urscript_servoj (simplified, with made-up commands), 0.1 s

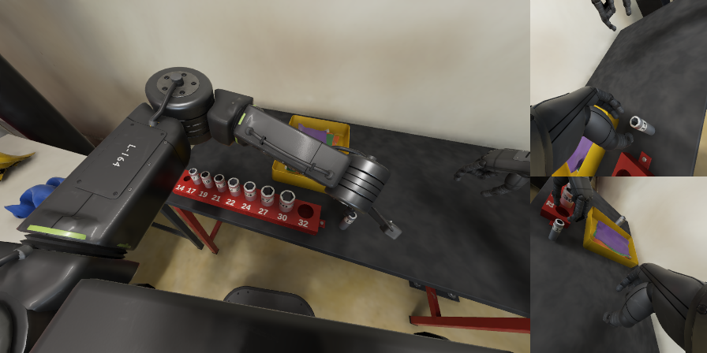R joints 90 98 -79 112 108 -65 -36, 418 -420 177, 10 -10 -99, 70 71 0, 25, tips 12 13 105, 13 66 105, 5 37 62, -8 34 56, -18 33 50. L joints 99 -1 -98 112 58 -70 80, 363 -176 112, 0 1 -100, -75 66 0, 34, tips 13 -16 104, 20 -63 105, 5 -62 105, -9 -34 55, -18 -33 50. Torso joints 589. Base. Head 8 52. Camera 127 8 502, 61 9 -79, 14 -99 0
right: servoj([1.5689, 1.7144, -1.3854, 1.9468, 1.8866, -1.1284, -0.6354])
right: rq_move(175)
right: set_thumb([0.012, 0.013, 0.105])
right: set_index([0.013, 0.066, 0.105])
right: set_middle([0.005, 0.037, 0.062])
right: set_ring([-0.008, 0.034, 0.056])
right: set_little([-0.018, 0.033, 0.050])
left: servoj([1.7264, -0.0165, -1.7130, 1.9483, 1.0120, -1.2142, 1.4036])
left: rq_move(148)
left: set_thumb([0.013, -0.016, 0.104])
left: set_index([0.020, -0.063, 0.105])
left: set_middle([0.005, -0.062, 0.105])
left: set_ring([-0.009, -0.034, 0.055])
left: set_little([-0.018, -0.033, 0.050])
set_torso([0.589])
set_base([0.000, 0.000, 0.0000])
set_head([0.1399, 0.9069])

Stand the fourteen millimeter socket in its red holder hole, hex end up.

right: servoj([1.5682, 1.7149, -1.3867, 1.9474, 1.8869, -1.1262, -0.6361])
right: rq_move(176)
right: set_thumb([0.012, 0.014, 0.105])
right: set_index([0.013, 0.065, 0.105])
right: set_ring([-0.008, 0.034, 0.055])
left: servoj([1.6929, -0.0420, -1.7081, 1.9276, 0.9813, -1.2306, 1.4059])
left: rq_move(149)
left: set_thumb([0.012, -0.017, 0.104])
left: set_ring([-0.009, -0.034, 0.054])
set_base([0.000, 0.000, -0.0004])
set_head([0.1410, 0.9066])
